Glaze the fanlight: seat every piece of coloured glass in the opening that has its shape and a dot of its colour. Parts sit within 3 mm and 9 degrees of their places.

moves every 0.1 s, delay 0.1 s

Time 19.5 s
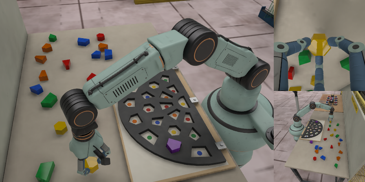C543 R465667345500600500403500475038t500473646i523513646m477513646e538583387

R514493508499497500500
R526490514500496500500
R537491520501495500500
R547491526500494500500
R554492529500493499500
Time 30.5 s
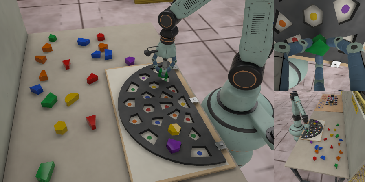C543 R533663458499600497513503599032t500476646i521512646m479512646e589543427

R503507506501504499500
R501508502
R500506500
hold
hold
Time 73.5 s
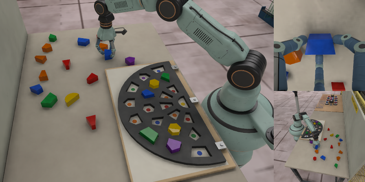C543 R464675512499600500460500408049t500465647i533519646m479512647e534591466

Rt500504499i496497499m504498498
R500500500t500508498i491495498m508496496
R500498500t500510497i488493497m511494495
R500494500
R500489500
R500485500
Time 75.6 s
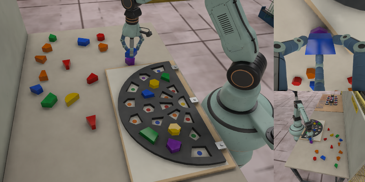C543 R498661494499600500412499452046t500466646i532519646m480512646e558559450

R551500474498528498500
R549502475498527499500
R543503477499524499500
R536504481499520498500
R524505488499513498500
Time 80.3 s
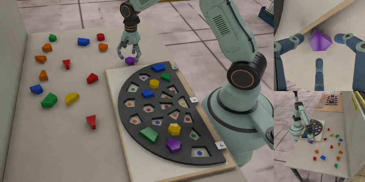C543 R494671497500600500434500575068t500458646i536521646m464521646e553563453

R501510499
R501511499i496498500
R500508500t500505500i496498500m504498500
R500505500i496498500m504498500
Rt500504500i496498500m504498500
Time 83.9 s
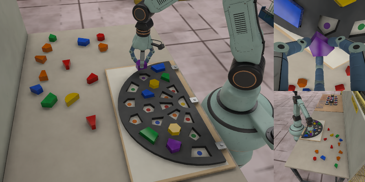C543 R508662469499600501417500444039t500473646i524514646m476514646e570549436

R508504485500476500500
R505505490499484500500
R502505494499491500500
R501507497
R501508499
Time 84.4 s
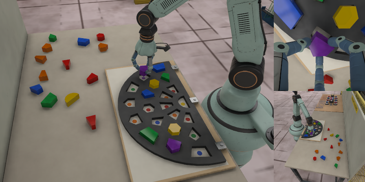C543 R511664463499600500440500420039t500473646i524514646m476514646e573548434

R500506500500500500500
R500502501
hold
hold
R500502499501500500500
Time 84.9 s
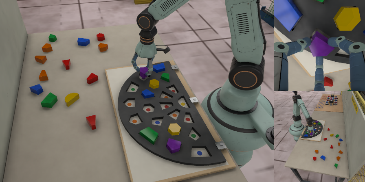C543 R511666463499600500440500420039t500473646i524514646m476514646e571548434

R500505499
R500507500
R500507500
R500509500
R501510500
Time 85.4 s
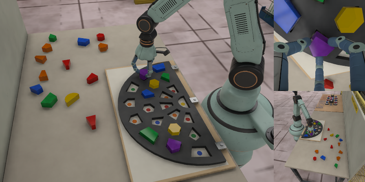C543 R511670463499600501440500420039t500473646i524514646m476514646e570549434

R501507500
R500502500
hold
hold
Rt500504499i495497499m506497498
Rt500499500i499500500m501500500
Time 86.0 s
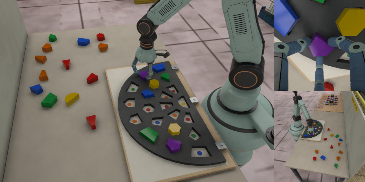C543 R512672463499600501440500420039t500473646i524514646m476514646e568550435

Rt500498500i502501500m498501500
Rt500496500i503502500m496502500
Rt500494500i506503500m495503500
hold
Rt500496500
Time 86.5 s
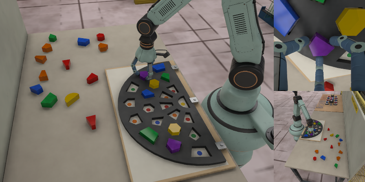C543 R512672463499600501440500420050t500467647i528517647m471517647e568550435

hold
R500497500
R500490500
R497486501500501500500
R491487502500503500500
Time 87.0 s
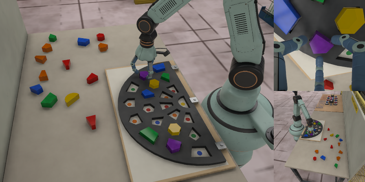C543 R511669463499600501440500420054t500465647i531518647m470518647e569549435

R482489505500507500500
R472490508500511500500
R462492510500514500500
R454494512499517500500
R451496513499518500500
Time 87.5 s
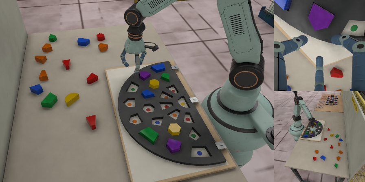C543 R497663467500600501426500433054t500465647i531518647m470518647e564552436

R450498513500519500500
R454501512500518500500
R461504510500515501500
R471505508500511501500
R482506505500507501500
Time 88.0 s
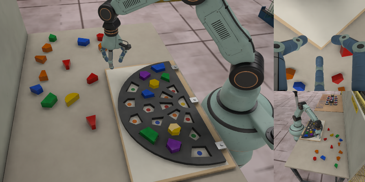C543 R473663473500600500409501460054t500465647i531518647m470518647e547565443

R491505502500504501500
R497503500
hold
hold
hold
B500499500
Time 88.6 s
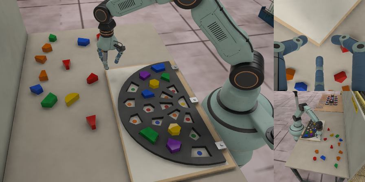C543 R469665474500600500407500464054t500465647i531518647m470518647e543569444

B500496500
B500493500
B499489500
B499485500
B500482500
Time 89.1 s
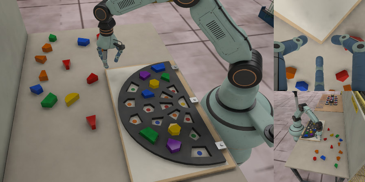C543 R468665477500600500407500464054t500465647i531518647m470518647e542569447

B500478500
B500475500
B499472500
R500500501 B499470500
B499467500
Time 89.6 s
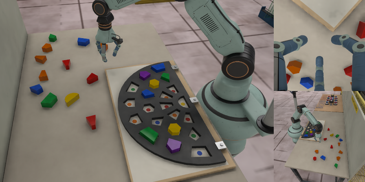C543 R465665490500600500407500464054t500465647i531518647m470518647e539569459

B500466500
B500464500
B499463500
B499462500
B499462500
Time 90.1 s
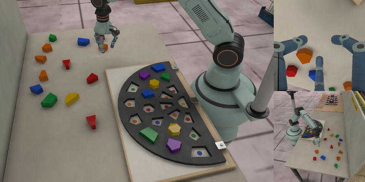C543 R461665509500600500407500464054t500465647i531518647m470518647e535569478

B499462500
B500462500
B500463501
B499464501
B499466500
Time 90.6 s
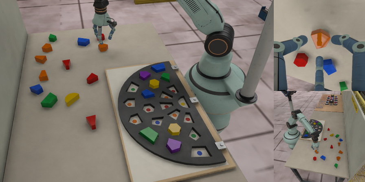C543 R456665530500600500407500464054t500465647i531518647m470518647e530569498

B499468500
B500470500
B500472500
B499475500
B499478500
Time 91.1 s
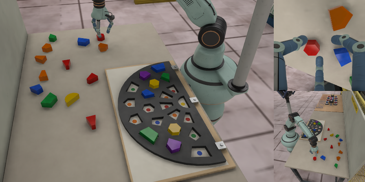C543 R452665546500600500407500464054t500465647i531518647m470518647e526569515

B500481500
B500484500
B500488500
B500492500
hold
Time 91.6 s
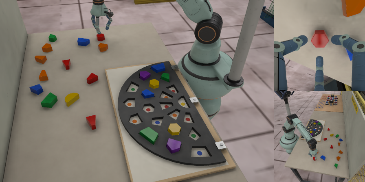C543 R450665555500600500407500464054t500465647i531518647m470518647e524569525

hold
hold
R498506500t500499500m499500500
R497513501
R497515500
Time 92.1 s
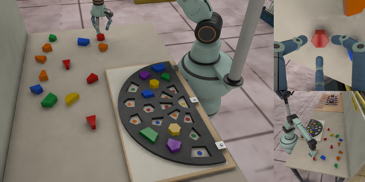C543 R450667555500600500407500464055t500464647i531518647m469518647e523569526

R498512500
R498506500
R499502500
hold
hold
R500505501t500505500i496498500m505497500
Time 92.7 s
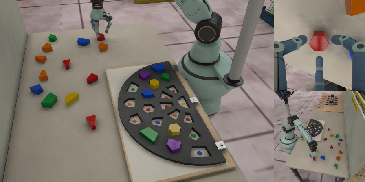C543 R449671555500600500407500464055t500464647i531518647m469518647e521571526

R500510502500499500500
R501511501t500505500i496498500m505497500
R500508500t500505500i496497500m505497500
R500504500t500505500i496497500m505497500
R500501500t500505500i496497500m505497500
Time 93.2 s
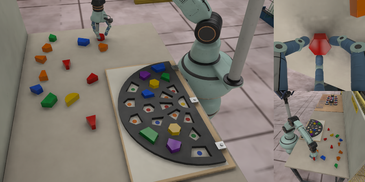C543 R449675556500600500407500463044t500470647i526515647m474515647e520573527

Rt500505500i499500500m501500500
R500501500t500502499i496498498m504498498
Rt500505497i491496496m509495496
R500500500t500508497i487493495m513492495
R500498500t500508497m512493495
R500494500i489494496
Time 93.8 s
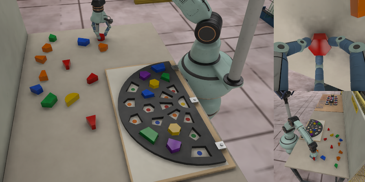C543 R449675556500600500407500463038t500473646i524514646m477513646e520573527

R500489500
R500485500
R500483500
R500483500
R500490500
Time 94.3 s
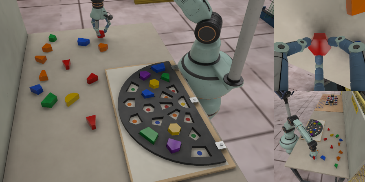C543 R449669556500600500407500463038t500473646i524514646m477513646e522571526

hold
R499500500
hold
R501499499
R504497493500501500500
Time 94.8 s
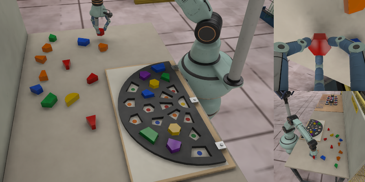C543 R449667556500600500407500463038t500473646i524514646m477513646e522570526

R507495484500502500500
R512494472500503499500
R517493460500505499500
R522493449500507500500
R526494443499508500500
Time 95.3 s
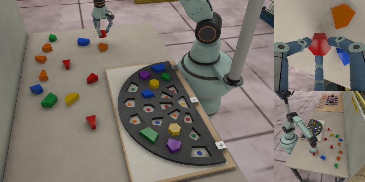C543 R454665544500600500405500468038t500473646i524514646m477513646e527564520

R527495440499508500500
R527495440500508499500
R527496439500508499500
R527496440499508499500
R527497440499508499500
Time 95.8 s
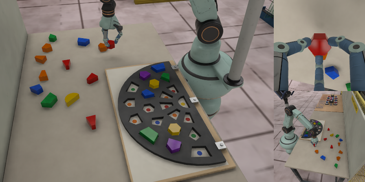C543 R469662511500600501401500483038t500473646i524514646m477513646e541553506

R527497439499508499500
R526498440499507499500
R526498439499507500500
R527499439499508500500
R527499439499508499500
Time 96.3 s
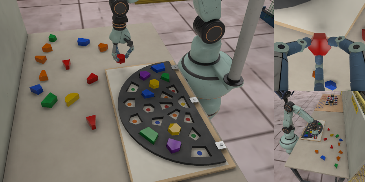C543 R484661479500600501400500497038t500473646i524514646m477513646e552549497

R527500439499508499500
R526500439498508499500
R527501439498508499500
R527501439499508499500
R526502438499508500500
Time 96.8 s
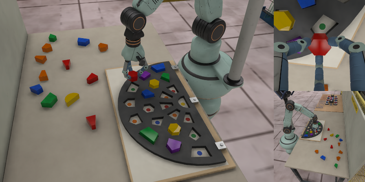C543 R499661446501600500401501513038t500473646i524514646m477513646e556549488

R525503440499508500500t500508497i490494496m512495495
R523504448499507499500
R518504458499505499500
R512504471499504499500
R507505483
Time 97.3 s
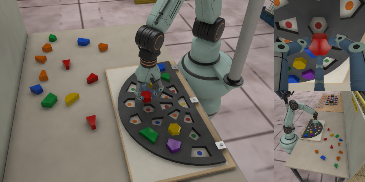C543 R512663417501600500403501526037t500473646i525513646m478513646e555553474

R503507492
R500508498
R500505500
R500502500
hold
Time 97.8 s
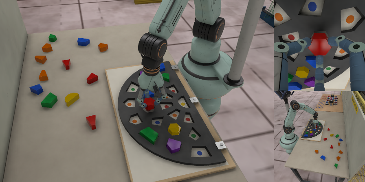C543 R514666412502600499404502528037t500473646i525513646m478513646e554555471

hold
R499502501500501501500
R499505503500502501500
R500506502500502501500
R500506501i488495496m511493496
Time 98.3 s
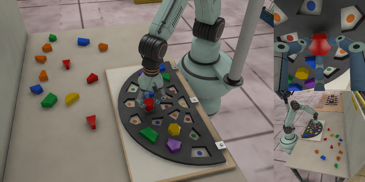C543 R514668413501600499404501529037t500473646i525513646m478513646e554555471

R500505500
R500504500
R500507500
R500509500
R500506500
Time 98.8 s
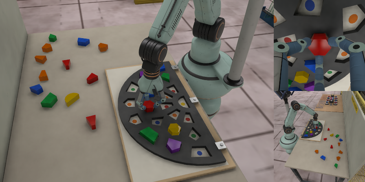C543 R514671413500600499405500530038t500474646i524514646m477513647e553556470

hold
hold
R500501500
hold
Rt500504499i495497499m506497498
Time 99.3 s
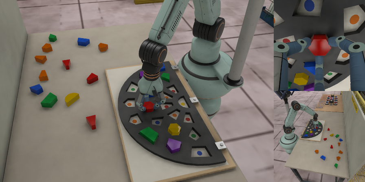C543 R514672413500600499405500530037t500474646i524514646m477513647e553556469

Rt500501500i499500500m500500501
Rt500498500i502501500m498501500
Rt500496500i503502500m496502500
Rt500494500i504503500m494504500
Ri504503500m495503500
Ri502501500
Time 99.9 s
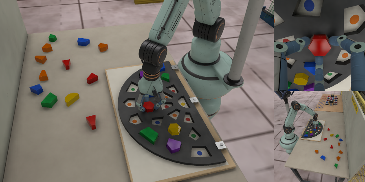C543 R514672413500600499405500530046t500469646i527516647m473515647e553556469

hold
R500496500
R500490500
R497487503
R491489507
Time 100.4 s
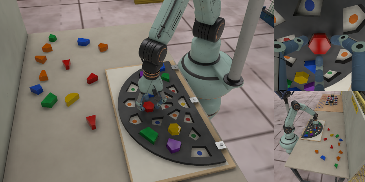C543 R514670413500600499405500530052t500466647i529517647m470517647e553556470

R481492514
R470493522500499500500
R461494529
R454494535500499500500
R450495539500498500500
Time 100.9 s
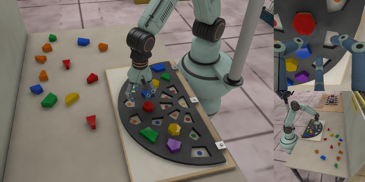C543 R501666422500600498404501529052t500466647i529517647m470517647e550555475

R448497540
R448498540501499501500
R449498539501499501500
R449499539501499501500
R449500539501499501500
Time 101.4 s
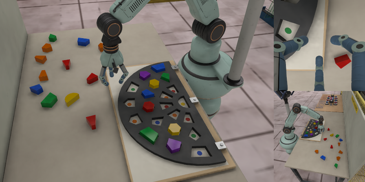C543 R473663444501600498404501526052t500466647i529517647m470517647e538559481

R448501540501498501500
R448502540
R449503539501499500500
R449505539
R448507540501499501500
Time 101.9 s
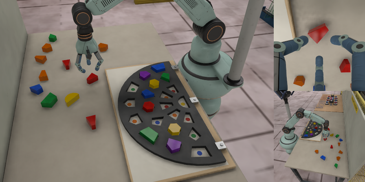C543 R445664465501600499403501524052t500466647i529517647m470517647e522570487

R449508539500498501500
R452509536
R460510530501499501500
R470510523
R481510514
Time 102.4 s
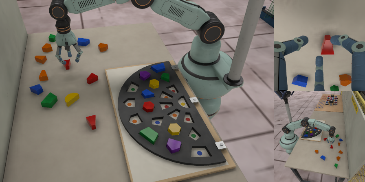C543 R419668485501600500402501522052t500466647i529517647m470517647e503594495

R490507507
hold
hold
hold
hold
